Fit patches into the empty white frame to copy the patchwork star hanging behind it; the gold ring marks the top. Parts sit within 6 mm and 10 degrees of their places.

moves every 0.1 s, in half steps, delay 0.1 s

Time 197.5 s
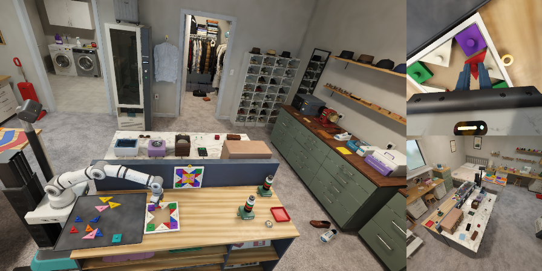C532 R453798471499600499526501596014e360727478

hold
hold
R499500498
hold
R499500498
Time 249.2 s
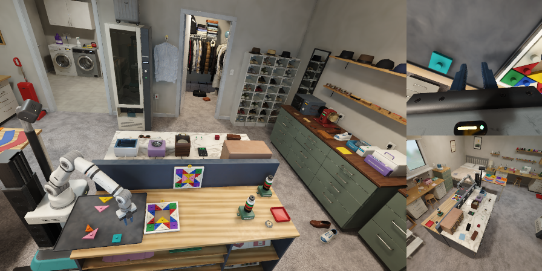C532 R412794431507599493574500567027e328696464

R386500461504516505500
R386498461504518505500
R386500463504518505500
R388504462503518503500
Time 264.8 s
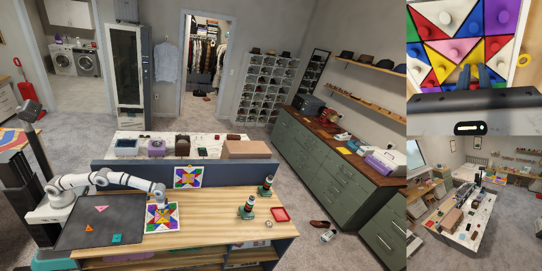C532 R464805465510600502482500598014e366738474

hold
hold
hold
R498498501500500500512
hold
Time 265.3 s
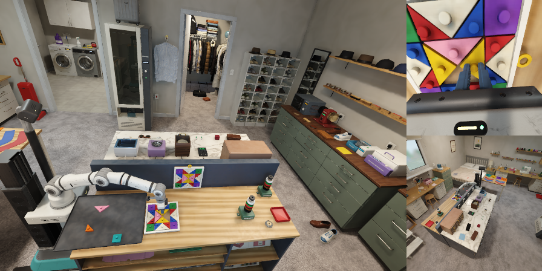C532 R464806465510600502482500598014e366738474

hold
R500500500
hold
hold
R500498500
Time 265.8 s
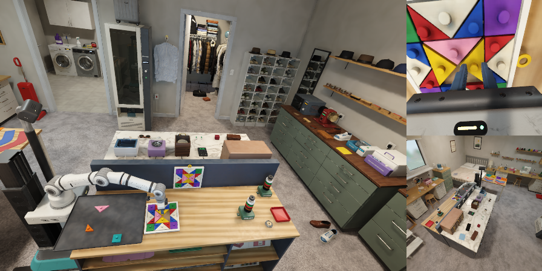C532 R463806465509600502482500598026e366738474

R499486498
R494472496
R479456495500494500500
R458450496501488502500
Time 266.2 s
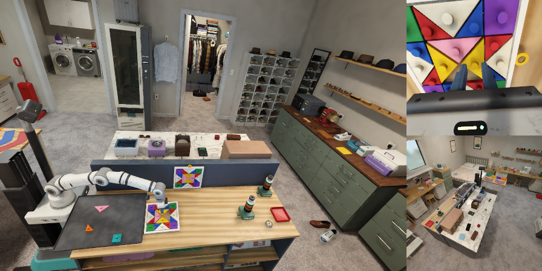C532 R463802465509600502481500598026e365737474

R427454497502480499500
R399468497504476499500
R380482497504474499500
R378494498504474501500
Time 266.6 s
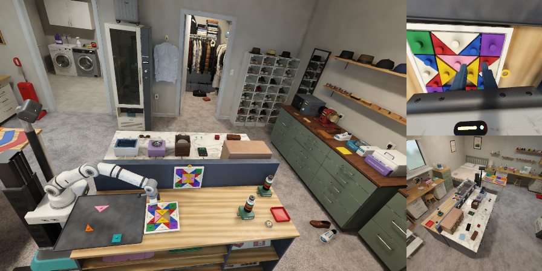C532 R447794464510599505468499595026e354718473

R380500497504474501500
R380500497504474499500
R380500497504474499500
R380500497504474499500
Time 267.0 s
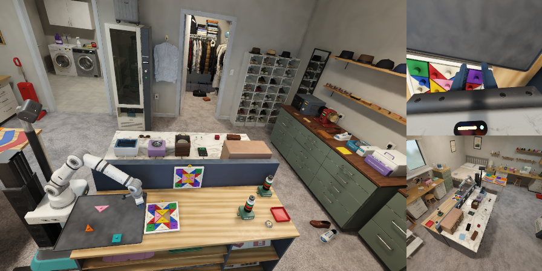C532 R423794464510599509451497587026e335699473

R382500496504476499500
R382498496504476499500
R382500498503476497500
R382500496503476497500
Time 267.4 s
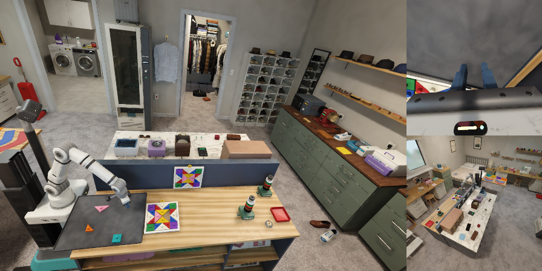C532 R399794464510599513436496577026e317688473

R380500497503478497500
R382500496505478496500
R382504498505478496500
R386510497503478497500
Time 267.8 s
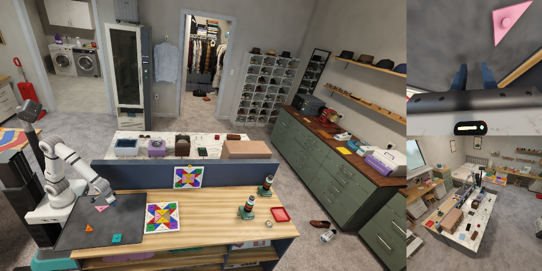C532 R375794464512598518425497566026e298682475

R403520497502478495500
R425528498502478495500
R454532497502480495500
R477530500501484497500
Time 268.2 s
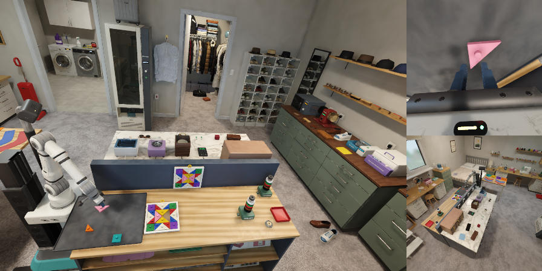C532 R357798463513597521416499554026e285679478

hold
R498506501500496500500
R500500500
hold
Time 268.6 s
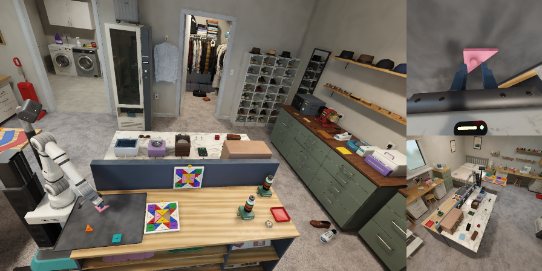C532 R355801463513597522413500549026e286679477

hold
hold
R501516502502500499500
R503528503
R503524501
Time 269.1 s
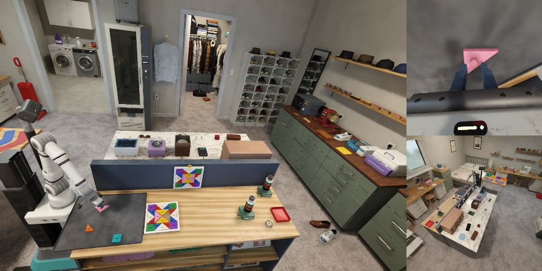C532 R355802463513597523413500548026e287679477

R501508502
R498500501
hold
hold
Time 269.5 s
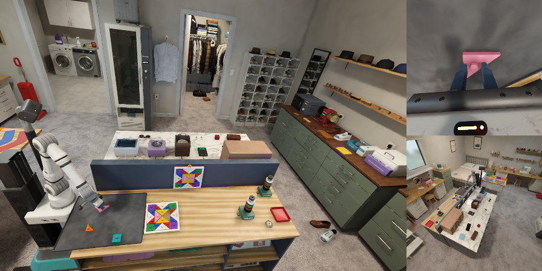C532 R355806464513596523413500549026e290680475

R500500500500500500474
hold
hold
hold
hold
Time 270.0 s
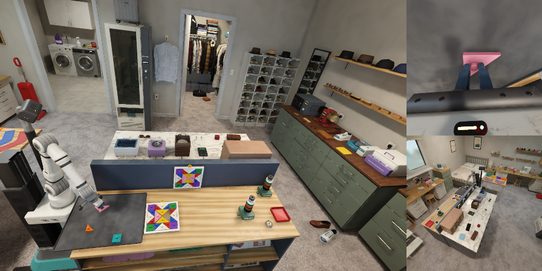C532 R355806464513596523413500549015e290680475

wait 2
R500498500
R500490500
R497476499
R504460499499506503500
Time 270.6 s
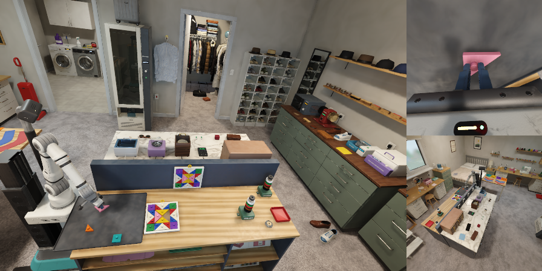C532 R355804464513596523413500549014e289680476

R518448498497514503500
R548448497498522505500
R582460496498530505500
R605476496496534506500
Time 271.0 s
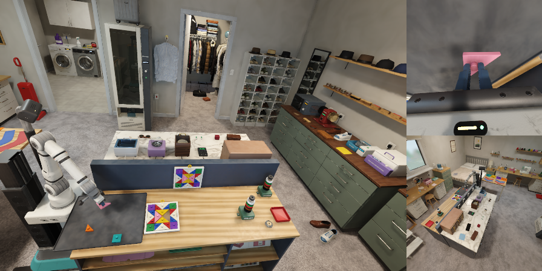C532 R361794463513597520419499558014e285679478

R616488496495536504500
R616494496496538501500
R616500496496540501500
R616500496496540501500
